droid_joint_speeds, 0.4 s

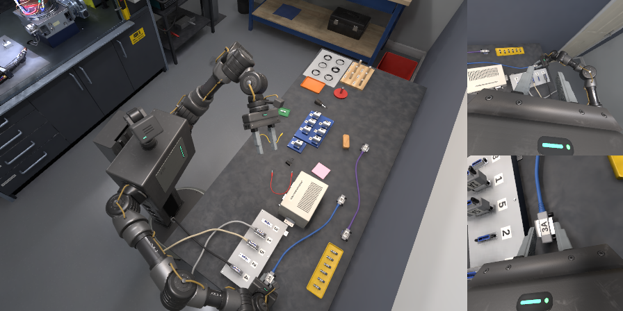R joints 95 29 -129 58 -21 48 -108, 687 -234 39, 7 64 -77, 97 -23 -10, 35. L joints 144 24 -88 81 -64 31 -39, 530 48 610, 48 -62 -62, -63 -74 24, 44. Torso joints 680. Base. Camera 632 -418 1332, -23 47 -85, 92 40 -2

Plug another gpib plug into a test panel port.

[0.48, 0.23, 0.10, 0.46, -0.26, -0.20, -0.08, 1.00, 0.01, -0.02, -0.01, -0.03, 0.00, 0.02, -0.02, 0.60, -0.006, 0.000, 0.000, 0.000]
